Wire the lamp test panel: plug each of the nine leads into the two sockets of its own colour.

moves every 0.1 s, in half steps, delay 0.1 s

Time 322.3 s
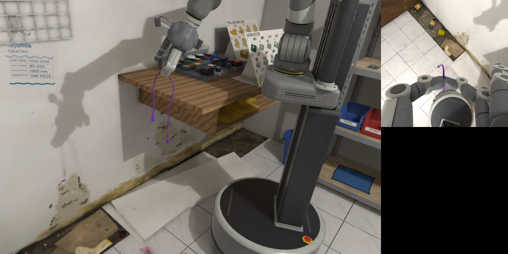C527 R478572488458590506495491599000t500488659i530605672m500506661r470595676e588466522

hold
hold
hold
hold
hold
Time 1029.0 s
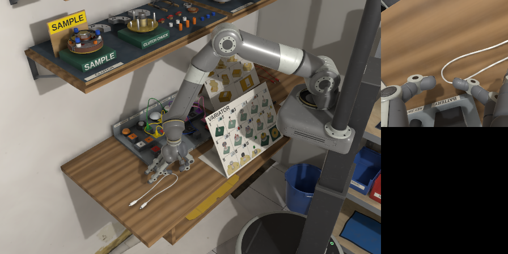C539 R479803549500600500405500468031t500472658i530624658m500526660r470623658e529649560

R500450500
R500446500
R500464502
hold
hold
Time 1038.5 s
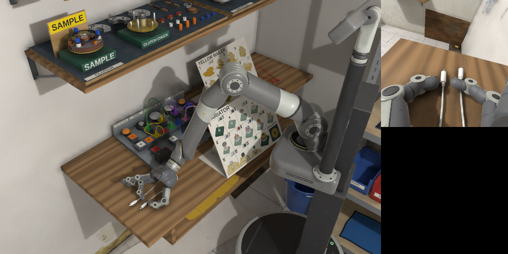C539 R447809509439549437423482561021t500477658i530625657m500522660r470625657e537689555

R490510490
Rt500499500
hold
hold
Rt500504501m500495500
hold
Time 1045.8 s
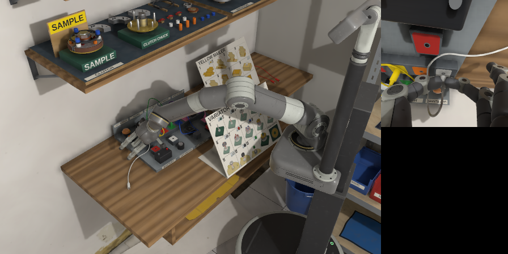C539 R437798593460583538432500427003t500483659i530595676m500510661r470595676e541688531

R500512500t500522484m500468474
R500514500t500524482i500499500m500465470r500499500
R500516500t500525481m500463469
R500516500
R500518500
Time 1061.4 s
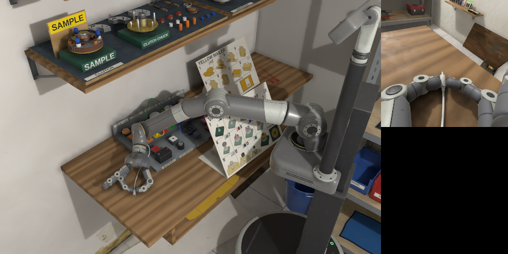C539 R434810526491550414401483500006t500482658i530623658m500512660r470625657e524726570

Rt500505500m500495500
Rt500502499i500501499m500496498r500499501
Rt500507495i500498501m500488492r500494505
Rt500512491i500495504m500480485r500493506
R500506500t500514490i500492506m500477483r500493506
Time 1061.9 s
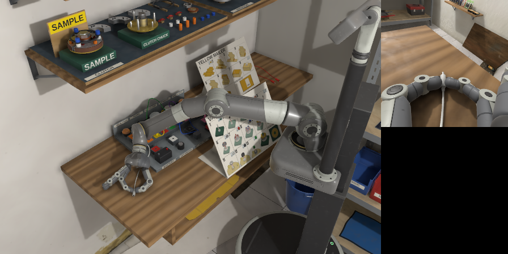C539 R434810526491550414402483501004t500483658i530620661m500510661r470622659e524726570

R500502500t500516491i500493505m500476484r500492506
R500496500i500495503r500492506
R500488500i500499501r500492506
R500480500i500501499m500476483r500492505
R500472502t500514491m500478485r500492505e504478490
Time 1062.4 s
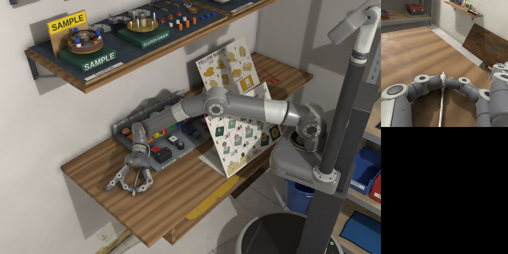C539 R434807526490549414402482501004t500483659i530606671m500510661r470610668e525723570

R500472502t500511493i500500499m500483489r500492505e504478492
R500482500t500508495i500501499m500488493r500492505
Ri500504498r500492505
Rr500495503
Rr500498501
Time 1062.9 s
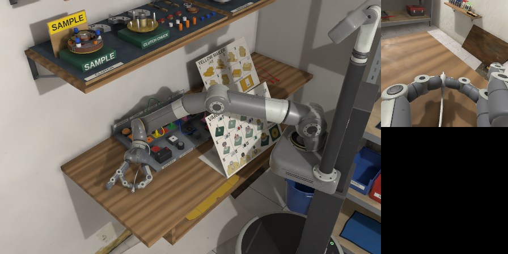C539 R434804526490549414402482501004t500483659i530602674m500510661r470600675e525720569

R502496500t500509494i500505497m500486491r500500499
R502474502t500510494m500485491
R504448506502502502500r500499500
R514426522508502502500m500485490r500496501
R524418536514502502500t500511493m500483489
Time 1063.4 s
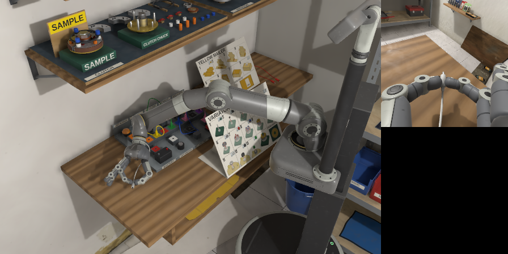C539 R436794528489551415402481501004t500483659i530607671m500510661r470598675e528710569

R522436534528502500500t500513492m500480487
R516462522542500498500t500515490m500478484
R514476510550498496500t500517489m500475482
R514480510552496496500t500518488m500473480
R512482512552496498500t500520486m500470477e526458422
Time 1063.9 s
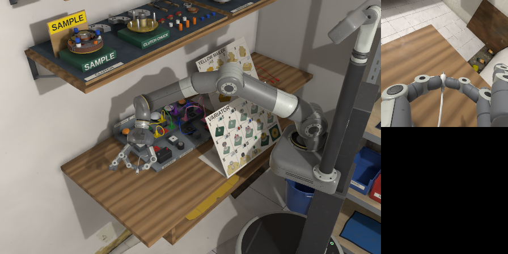C539 R440783534489576436402482496004t500483659i530608671m500510661r470594676e535691560

R512486510552496500500e528466418
R512488508552494502500
R514490510552492504500
R514492510554490506500
R516494508554488508500
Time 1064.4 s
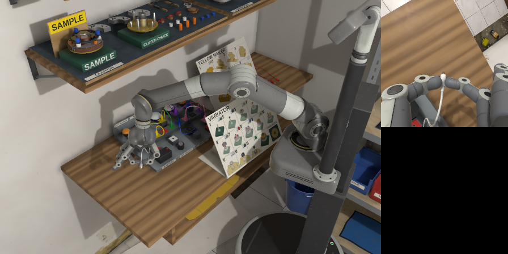C539 R444780539489597477403485483003t500483659i530608671m500510661r470594676e543682541

R516496508554486512500
R516496510554482514500
R518496512554476516500
R518498512554472518500
R518498512550466520500
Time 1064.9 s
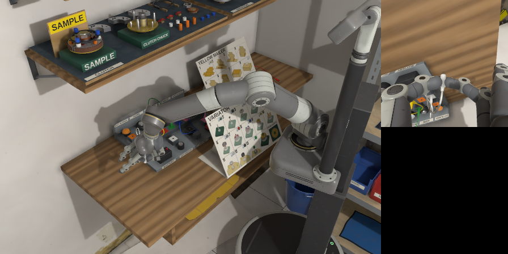C539 R448780543475594522410486459003t500483659i530608671m500510661r470594676e555676520

R520500514546460520500e560498424
R520500516540458518500e556496436
R518498516534456518500
R516498518528454516500t500519487m500472480r500500501
R518500520524452512500t500519486m500472479
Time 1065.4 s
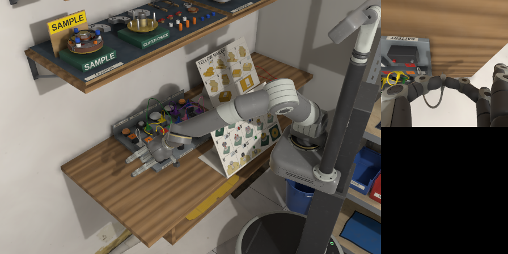C539 R453779548446575538436493424003t500483659i530608671m500510661r470594676e570673504

R516498520518452510500t500518488m500474482r500499501
R516498520512450506500t500519486m500472479
R516498522508452502500t500520486m500471478
R514496522504454500500
R510494520502458498500r500501499e493458606
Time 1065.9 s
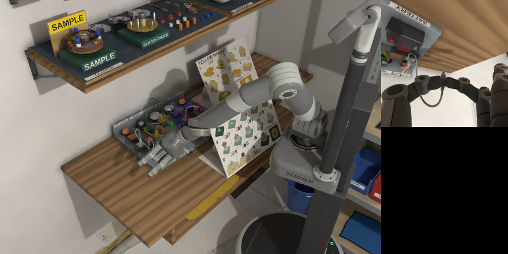C539 R457778553428567518477501403003t500483659i530608671m500510661r470594677e574665514

R508494520500460496500e494468596
R508494516498464494500e494476588
R508494516496468492500e496480584
R508494520496470492500e498486578
R508494524498472490500e498492568
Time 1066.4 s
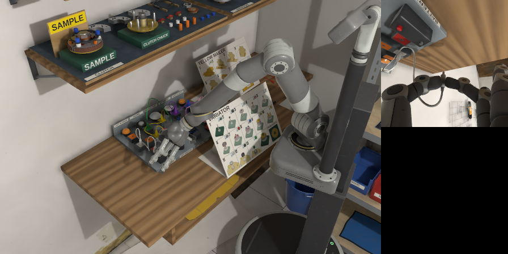C539 R459777557430571492512501401003t500483659i530608671m500510661r470595676e572656538

R512492528498476492500e500492558
R520488538498484494500
R536482566498494496500
R550478594498502498500
R553480610498506496500
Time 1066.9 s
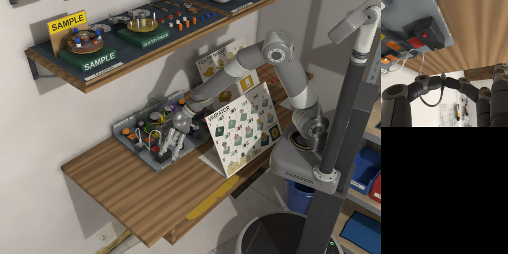C539 R466774570436574481527499404003t500483659i530608671m500510661r470595676e574653552

R547488614498504490500
R533504616500496484500
R521524614502490482500
R512560586504486484500
R508590548504484490500e424554528
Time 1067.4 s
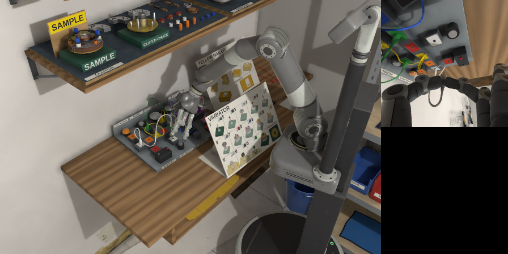C539 R477778602447582479532496405003t500483659i530608671m500510661r470595676e568657564

R504592518504488496500
R500574506
R502540500
R502512498500502500500
Rt500519486m500473480r500499501
